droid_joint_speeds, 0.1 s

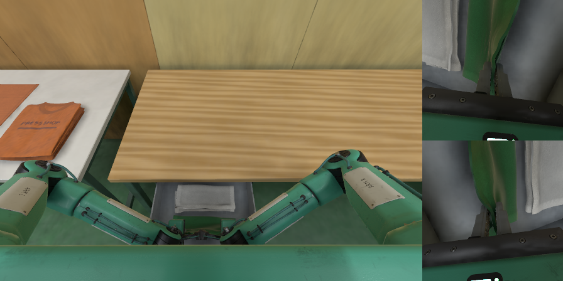R joints 55 21 -127 118 14 -76 34, 286 -48 702, 33 10 -94, 94 0 33, 11. L joints 52 32 -125 121 9 -73 27, 287 109 700, 32 -10 -94, -95 1 -32, 7. Torso joints 703. Base. Head 0 52. Camera 129 0 1487, 61 0 -79, 0 -100 0

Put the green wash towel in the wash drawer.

[-0.01, 0.00, 0.01, -0.03, 0.07, 0.06, -0.02, 0.94, -0.01, 0.00, 0.00, -0.01, 0.02, 0.03, 0.00, 0.95, -0.001, 0.000, 0.000, 0.00, 0.00, 0.00]
